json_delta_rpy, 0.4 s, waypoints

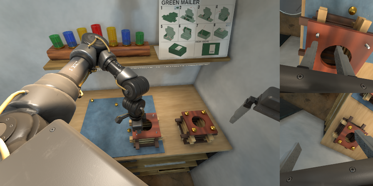R 404 -160 467, 0 0 -100, 20 98 0, 110. L 370 202 182, 5 -7 -100, 81 59 0, 35. Base. Head 32 46. Camera 119 39 760, 59 37 -72, 53 -85 0

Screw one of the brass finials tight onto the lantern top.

{"right": {"position": {"x": -0.6, "y": 3.3, "z": 0.7}, "rotation": {"roll": -0.2, "pitch": 0.0, "yaw": 0.0}}, "left": {"position": {"x": -27.1, "y": 80.1, "z": -39.9}, "rotation": {"roll": -10.3, "pitch": -7.3, "yaw": 0.6}}}
